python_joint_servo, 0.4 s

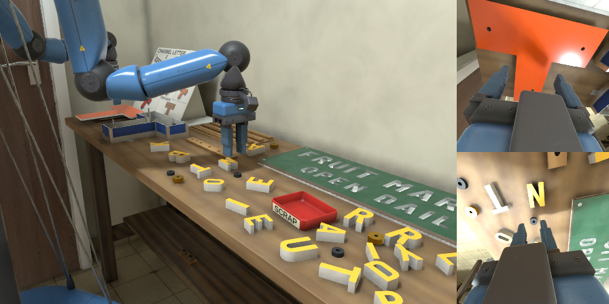R joints 63 -1 106 0 -105 -123, 239 -526 62, 0 0 -100, 87 -50 0, 30. L joints -6 29 68 0 -96 -24, 603 165 75, 0 0 -100, -49 -87 0, 94. Torso joints 743. Base. Camera -595 -892 360, 86 40 -32, 41 -91 -1
right.servo_j([1.100, -0.015, 1.849, 0.002, -1.832, -2.150])
right.gripper.move(0.030)
left.servo_j([-0.097, 0.499, 1.180, -0.002, -1.682, -0.418])
left.gripper.move(0.094)
torso.move(0.743)
base.move(0.000, 0.000, 0.000)

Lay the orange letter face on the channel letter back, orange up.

left.servo_j([-0.097, 0.506, 1.077, -0.003, -1.585, -0.418])
